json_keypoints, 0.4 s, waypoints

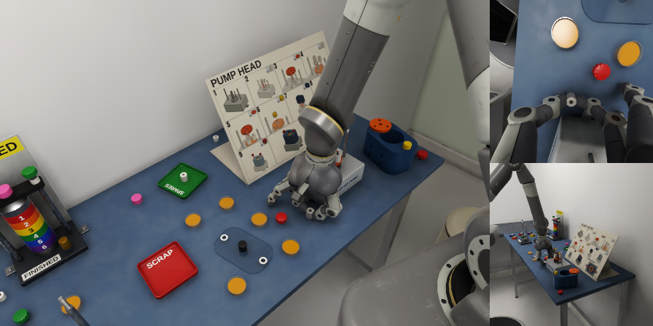R 462 14 25, 5 3 -100, 87 50 6, 13, tips 0 -20 175, 30 95 176, 0 17 178, -30 94 176. Base. Camera -13 329 703, 70 -23 -68, -37 -92 -7
{"arm": {"points": [455.9, 10.7, 144.4, 447.4, 5.8, 23.6, 476.1, 22.3, 25.5], "thumb": [0.0, -19.7, 175.1], "index": [30.3, 94.8, 176.3], "middle": [0.0, 16.8, 177.6], "ring": [-30.3, 94.5, 176.1]}, "base": [0.0, 0.0, 0.000]}

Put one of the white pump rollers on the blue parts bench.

{"arm": {"points": [455.7, 10.8, 144.2, 443.5, 3.8, 23.2, 479.4, 24.5, 25.5], "thumb": [0.0, -24.6, 175.1], "index": [30.3, 95.3, 176.3], "middle": [0.0, 21.3, 177.6], "ring": [-30.3, 95.6, 176.1]}, "base": [-0.2, 0.0, 0.000]}
